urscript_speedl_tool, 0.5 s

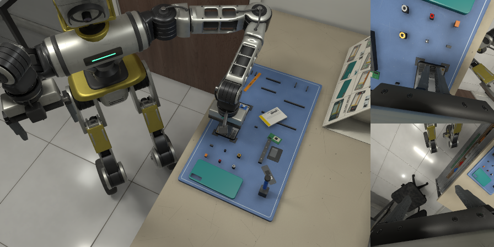R -347 678 450, 0 100 0, 92 0 40, 110. L 96 1022 642, 0 100 0, -90 0 44, 15. Base. Camera 1059, -3 83 55, 100 4 0

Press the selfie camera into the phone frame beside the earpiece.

speedl(in_tool([0.000, 0.000, 0.000, 0.00, 0.00, 0.00]), a=5) # right
rq_move(0) # right
speedl(in_tool([0.102, -0.045, -0.011, 0.00, 0.00, 0.02]), a=5) # left
rq_move(218) # left
set_base([0.000, 0.000, 0.000])
